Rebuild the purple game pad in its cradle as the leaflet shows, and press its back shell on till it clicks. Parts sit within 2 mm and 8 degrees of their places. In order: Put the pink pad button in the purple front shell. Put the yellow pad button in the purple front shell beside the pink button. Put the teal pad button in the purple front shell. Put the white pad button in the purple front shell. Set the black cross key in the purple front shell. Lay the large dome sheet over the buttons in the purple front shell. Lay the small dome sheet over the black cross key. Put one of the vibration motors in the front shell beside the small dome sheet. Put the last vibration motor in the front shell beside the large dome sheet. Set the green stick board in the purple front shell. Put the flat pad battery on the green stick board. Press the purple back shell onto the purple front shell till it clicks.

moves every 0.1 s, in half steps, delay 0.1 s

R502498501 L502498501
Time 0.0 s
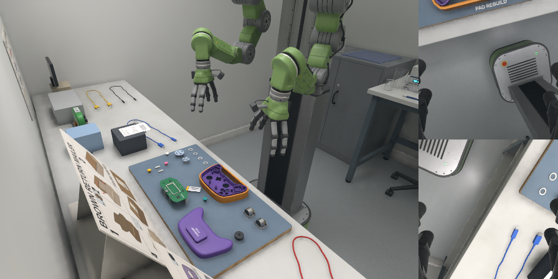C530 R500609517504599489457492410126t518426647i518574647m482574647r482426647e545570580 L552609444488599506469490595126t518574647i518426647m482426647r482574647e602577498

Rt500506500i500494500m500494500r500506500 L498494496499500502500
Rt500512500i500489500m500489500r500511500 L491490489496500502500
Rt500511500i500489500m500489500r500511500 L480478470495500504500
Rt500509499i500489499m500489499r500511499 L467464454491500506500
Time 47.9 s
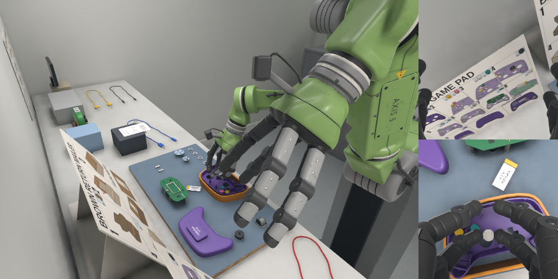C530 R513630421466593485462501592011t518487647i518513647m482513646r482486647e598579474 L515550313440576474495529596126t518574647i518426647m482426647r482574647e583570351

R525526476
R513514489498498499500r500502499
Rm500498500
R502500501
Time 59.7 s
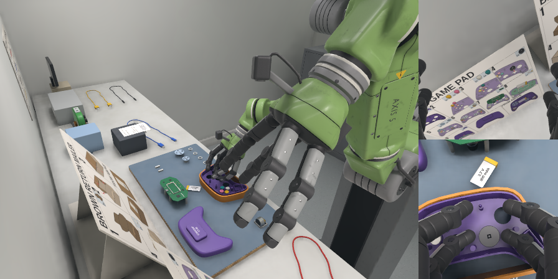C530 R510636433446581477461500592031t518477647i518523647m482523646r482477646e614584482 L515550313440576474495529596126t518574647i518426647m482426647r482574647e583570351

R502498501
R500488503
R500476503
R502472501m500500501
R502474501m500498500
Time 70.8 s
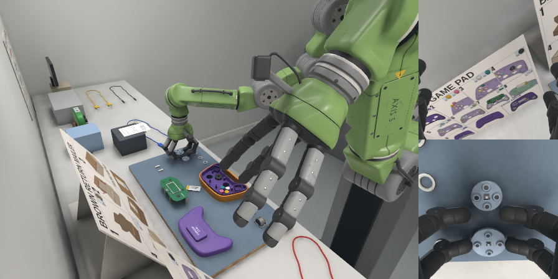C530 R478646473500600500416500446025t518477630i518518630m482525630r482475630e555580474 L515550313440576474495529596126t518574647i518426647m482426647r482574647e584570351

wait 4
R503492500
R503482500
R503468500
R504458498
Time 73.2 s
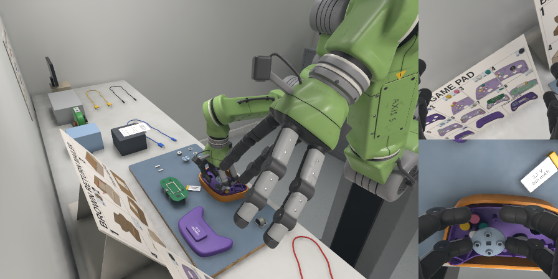C530 R513637417500600500441500581025t518477630i518518630m482525631r482475631e577575460 L515550313440576474495529596126t518574647i518426647m482426647r482574647e584570352

R510512490
hold
R500498503499500502500
hold
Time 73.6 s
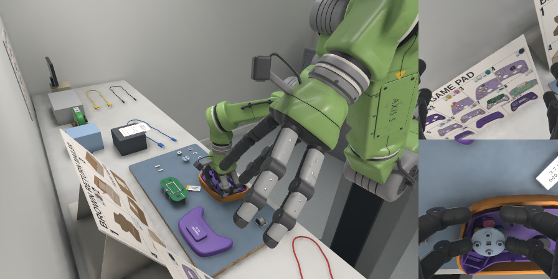C530 R514639416500600500445500584025t518477630i518518630m482525631r482475631e577575459 L515550313440576474495529596126t518574647i518426647m482426647r482574647e584570352

hold
R500506503500504500500
R498512503500506500500
R500512503500504500500
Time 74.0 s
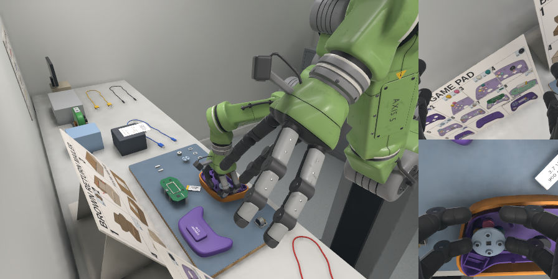C530 R513640416500600500448500585025t518477630i518518630m482525631r482475631e577576459 L515550313440576474495529596126t518574647i518426647m482426647r482574647e584570352

R502506501
R502502501
hold
hold
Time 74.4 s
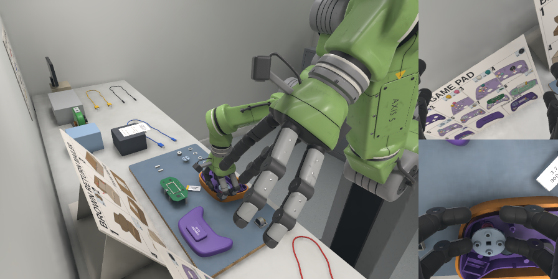C530 R513641416500600500448500585025t518477630i518518630m482525631r482475631e577576459 L515550313440576474495529596126t518574647i518426647m482426647r482574647e584570352

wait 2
Rt500499500i500502500m500498499r500502499
Rt500497501i500506501m500501500r500499500
Rt500496501i500509501m500503500r500497500
Rt500496501
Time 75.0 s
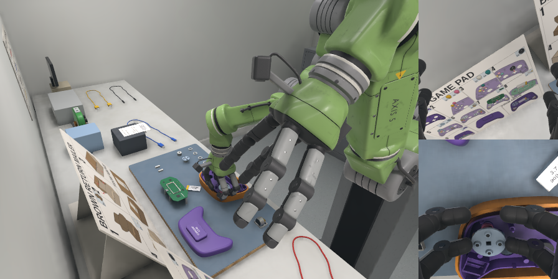C530 R513641416500600500448500585030t518476630i518521630m482526631r482475631e577576459 L515550313440576474495529596126t518574647i518426647m482426647r482574647e584570352

Rm500502500r500498500
Ri500503500
Ri500503500
hold
hold
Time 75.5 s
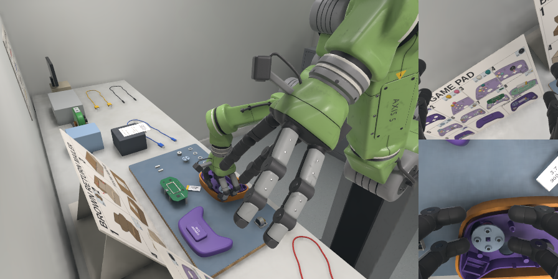C530 R513641416500600500448500585040t518472631i518528630m482528631r482472631e577576459 L515550313440576474495529596126t518574647i518426647m482426647r482574647e584570352

hold
R500486503i500501501
R500474503
R502468501i500499500
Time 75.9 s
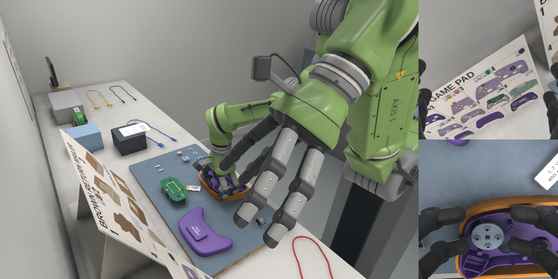C530 R513638416500600500448500585041t518472631i518529631m482528631r482472631e577575459 L515550313440576474495529596126t518574647i518426647m482426647r482574647e584570352

R503472502
R502476501
R502482501
R502488501
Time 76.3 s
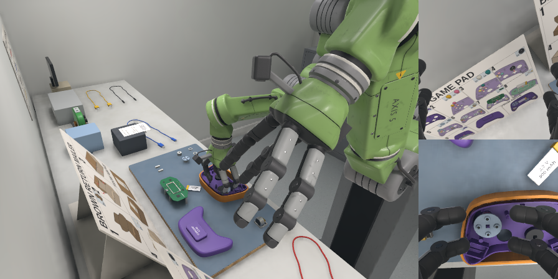C530 R513633416500600500448500585040t518472631i518528631m482528631r482472631e577573459 L515550313440576474495529596126t518574647i518426647m482426647r482574647e584570352

R502492501
R502494501
hold
hold
